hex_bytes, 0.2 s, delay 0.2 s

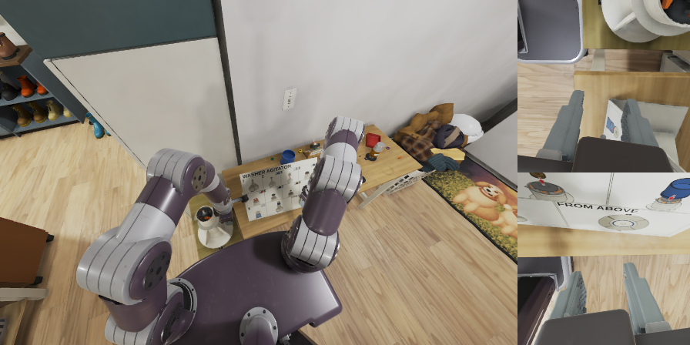R 250 836 391, 0 100 1, 85 -1 52, 41. L -137 766 282, 0 100 1, -21 -1 98, 41. Base. Camera 955, 0 82 57, 100 0 0

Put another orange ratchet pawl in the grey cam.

8008008008008008009168008008008008008009197F2703800
